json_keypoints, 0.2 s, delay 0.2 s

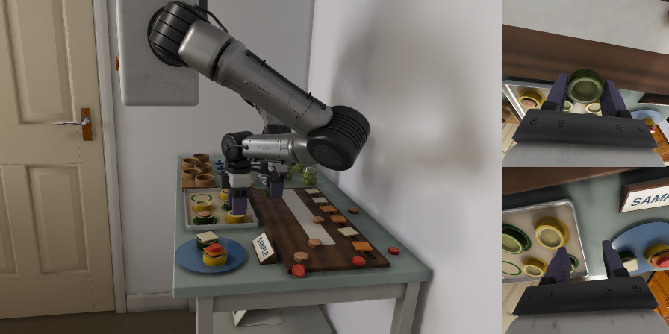R 200 -97 78, 0 0 -100, -5 -100 0, 53. L 343 9 78, -1 -1 -100, -11 -99 1, 54. Base. Camera -38 -1059 495, 26 92 -29, 96 -26 4
{"right": {"points": [200.2, -96.9, 198.2, 201.9, -60.5, 78.1, 198.1, -133.3, 78.2]}, "left": {"points": [344.1, 10.0, 198.1, 339.4, -27.2, 78.3, 347.4, 45.9, 77.8]}, "base": [0.0, 0.0, 0.000]}

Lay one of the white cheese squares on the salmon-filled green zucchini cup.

{"right": {"points": [288.7, -158.2, 198.2, 289.6, -121.8, 78.1, 289.2, -194.7, 78.2]}, "left": {"points": [282.2, 71.2, 197.8, 275.4, 34.8, 78.0, 283.3, 106.8, 77.7]}}
